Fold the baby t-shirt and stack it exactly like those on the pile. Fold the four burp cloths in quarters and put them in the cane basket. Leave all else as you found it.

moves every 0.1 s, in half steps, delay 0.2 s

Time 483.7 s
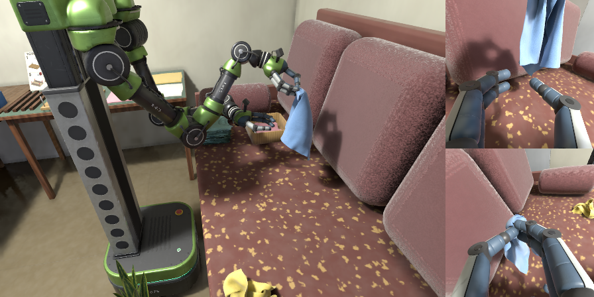C533 R557585469547550428413515454000t500490643i512499645m488502646e463621473 L540630489590511458458500409032t500525645i512476647m488476647e414640550

hold
hold
hold
L497498499
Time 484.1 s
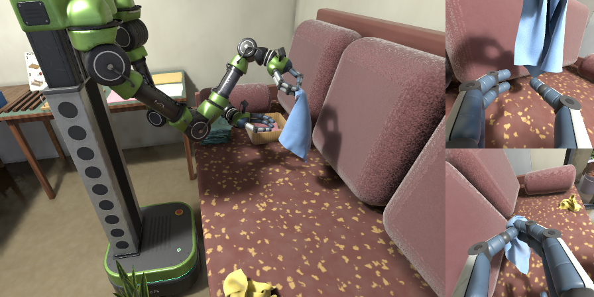C533 R557585469536550421407515467000t500490643i512499645m488502646e465618476 L539629487592511464463500407032t500525645i512476647m488476647e413640549

hold
hold
R497500499
R497500497
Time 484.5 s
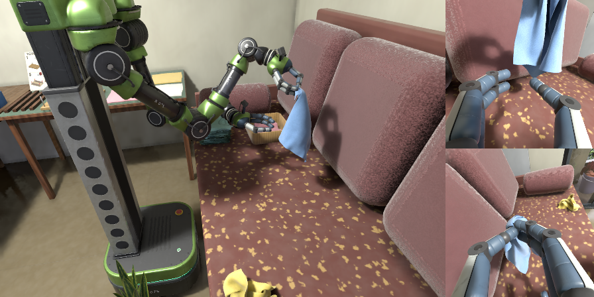C533 R557585469535550421406515468000t500490643i512499645m488502646e465618476 L539629487593511464463500407032t500525645i512476647m488476647e413640549

hold
hold
hold
hold
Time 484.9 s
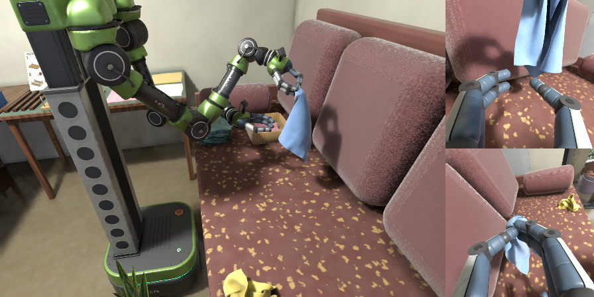C533 R556585469535550421406515468000t500490643i512499645m488502646e465618476 L539629487593511464463500407032t500525645i512476647m488476647e413640549

hold
hold
hold
hold
